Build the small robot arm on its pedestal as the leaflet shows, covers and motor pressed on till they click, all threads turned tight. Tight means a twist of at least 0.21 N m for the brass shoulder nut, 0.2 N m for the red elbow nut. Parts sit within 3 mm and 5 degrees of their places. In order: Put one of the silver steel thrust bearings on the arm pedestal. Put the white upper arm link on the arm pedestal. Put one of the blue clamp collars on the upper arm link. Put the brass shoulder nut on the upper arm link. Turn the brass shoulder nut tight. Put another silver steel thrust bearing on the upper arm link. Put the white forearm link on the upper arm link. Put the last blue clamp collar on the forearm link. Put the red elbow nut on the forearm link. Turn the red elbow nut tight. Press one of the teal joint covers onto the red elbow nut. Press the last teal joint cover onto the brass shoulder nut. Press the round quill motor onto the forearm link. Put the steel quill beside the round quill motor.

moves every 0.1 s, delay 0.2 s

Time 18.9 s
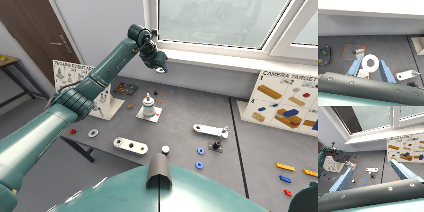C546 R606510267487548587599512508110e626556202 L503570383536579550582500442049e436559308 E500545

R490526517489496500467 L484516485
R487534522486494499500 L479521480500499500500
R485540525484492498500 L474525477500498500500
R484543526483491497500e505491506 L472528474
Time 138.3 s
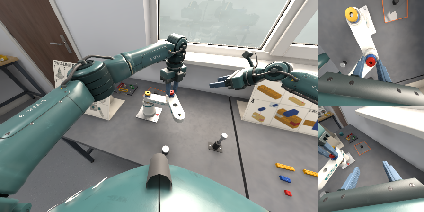C546 R569578368446559560574500567067e628547265 L515588359499600501574500567033e459539309 E500545

L500500500500446499500
L500500500500445499500
L500500500500449500500
L500500500500468500500
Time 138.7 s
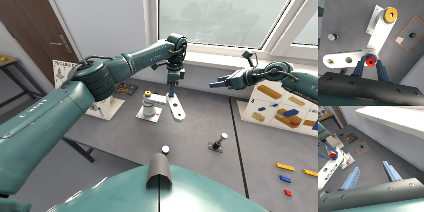C546 R568578368446558560574500567067e628547265 L515588359500600500502500600033e459539309 E500545

L500500500500489500500
hold
L500500500500500500482
hold
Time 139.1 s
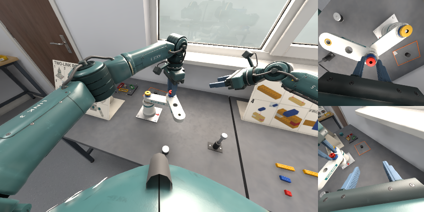C546 R569578368446559560574500567067e628547265 L515588359499600500463500593033e459539309 E500545

hold
hold
L500500500500504500500
L500500500500523500500
